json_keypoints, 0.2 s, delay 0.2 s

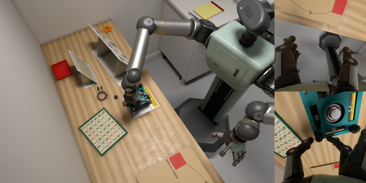R 595 -226 125, -5 2 -100, -94 33 5, 36, tips 0 -28 145, 23 103 128, 0 26 147, -23 103 128. L 439 282 277, 0 0 -100, 0 -100 0, 126, tips 0 76 145, 23 -74 147, 0 -74 147, -23 -74 147. Base. Camera 888 263 1222, -29 -43 -86, -80 61 -4
{"right": {"points": [601.0, -228.1, 244.7, 621.5, -235.0, 123.3, 568.3, -216.6, 126.4], "thumb": [0.0, -28.1, 144.9], "index": [23.0, 103.1, 128.5], "middle": [0.0, 25.9, 146.8], "ring": [-23.0, 103.1, 128.5]}, "left": {"points": [439.4, 282.4, 397.5, 439.3, 208.9, 277.7, 439.4, 355.0, 277.2], "thumb": [0.0, 75.7, 144.9], "index": [23.0, -74.1, 146.5], "middle": [0.0, -74.1, 146.5], "ring": [-23.0, -74.1, 146.5]}, "base": [0.0, 0.0, 0.000]}

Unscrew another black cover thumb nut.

{"right": {"points": [598.8, -230.9, 245.0, 604.8, -251.8, 123.6, 588.8, -197.6, 126.7], "thumb": [0.0, -29.1, 145.2], "index": [23.0, 103.4, 128.3], "middle": [0.0, 25.9, 146.5], "ring": [-23.0, 103.4, 128.3]}, "left": {"points": [439.4, 282.3, 397.6, 439.4, 209.0, 277.8, 439.5, 355.1, 277.4]}}
